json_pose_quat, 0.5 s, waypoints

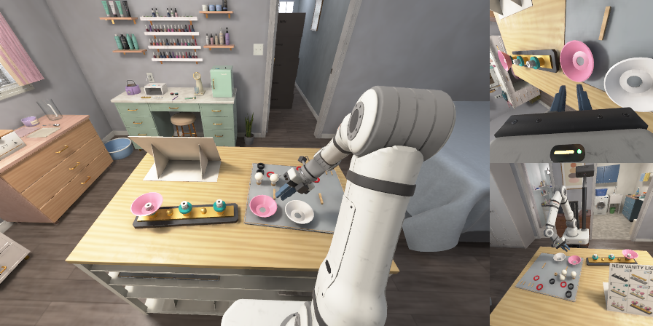R 491 25 959, -8 61 -79, 9 -78 -62, 20. Base. Camera 9 153 1514, 78 2 -63, 3 -100 0
{"arm": {"position": [0.491, 0.025, 0.959], "rotation": [0.325, -0.944, -0.057, 0.020], "gripper": 0.020}, "base": [0.000, 0.000, 0.000]}

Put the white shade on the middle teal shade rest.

{"arm": {"position": [0.499, -0.126, 0.900], "rotation": [0.324, -0.944, -0.061, 0.022]}}
